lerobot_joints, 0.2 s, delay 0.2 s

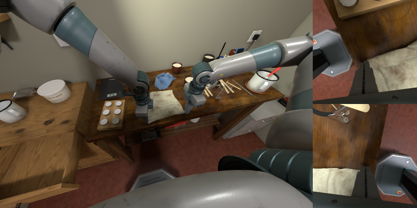R joints 111 57 -124 135 -94 71 -15, 433 -285 169, 0 0 -100, -100 0 0, 2. L joints 126 -5 -134 119 112 -35 173, 429 -39 171, -1 -2 -100, 97 -26 0, 2. Torso joints 705. Base. Head -14 50. Camera 130 -21 672, 62 -16 -77, -25 -97 0
{"right_j1.pos": 110.9, "right_j2.pos": 57.0, "right_j3.pos": -123.5, "right_j4.pos": 135.2, "right_j5.pos": -93.6, "right_j6.pos": 70.7, "right_j7.pos": -14.7, "right_grip.pos": 1, "left_j1.pos": 125.7, "left_j2.pos": -5.1, "left_j3.pos": -133.8, "left_j4.pos": 119.3, "left_j5.pos": 111.5, "left_j6.pos": -35.0, "left_j7.pos": 173.3, "left_grip.pos": 1, "t1.pos": 704.7, "forward.pos": 0.0, "left.pos": 0.0, "turn_left.pos": 0.0, "pan.pos": -14.4, "tilt.pos": 50.3}

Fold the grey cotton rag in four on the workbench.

{"right_j1.pos": 110.9, "right_j2.pos": 56.8, "right_j3.pos": -123.7, "right_j4.pos": 135.2, "right_j5.pos": -93.5, "right_j6.pos": 71.1, "right_j7.pos": -14.6, "right_grip.pos": 22, "left_j1.pos": 125.7, "left_j2.pos": -5.5, "left_j3.pos": -133.9, "left_j4.pos": 119.0, "left_j5.pos": 111.9, "left_j6.pos": -35.8, "left_j7.pos": 173.1, "left_grip.pos": 22, "t1.pos": 704.7, "forward.pos": 0.1, "left.pos": -0.1, "turn_left.pos": 0.0, "pan.pos": -14.4, "tilt.pos": 50.2}
